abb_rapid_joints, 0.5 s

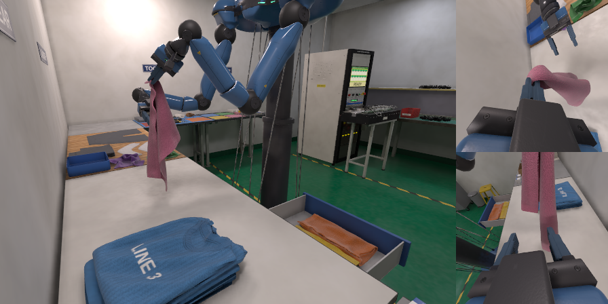R joints 22 16 88 65 -115 -87, 503 -185 1107, 0 88 -47, 100 0 0, 61. L joints -13 26 117 38 -101 -91, 560 -36 1287, 34 -70 -63, -66 29 -69, 4. Torso joints 845. Base. Camera 898 840 1278, -59 -75 -29, -78 62 -1
T_ROB_R: MoveAbsJ [21.6,16.2,87.8,65.3,-115.3,-87.0], vmax, fine, tool0;
T_ROB_R: g_MoveTo 61.4;
T_ROB_L: MoveAbsJ [-13.3,25.7,116.5,37.9,-101.0,-91.0], vmax, fine, tool0;
T_ROB_L: g_MoveTo 4.3;
Set_torso [845.3];
Set_base [0.0,0.0,0.0];

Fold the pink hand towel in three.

T_ROB_L: MoveAbsJ [-13.2,27.4,115.1,36.4,-103.3,-70.6], vmax, fine, tool0;
T_ROB_L: g_MoveTo 0.0;
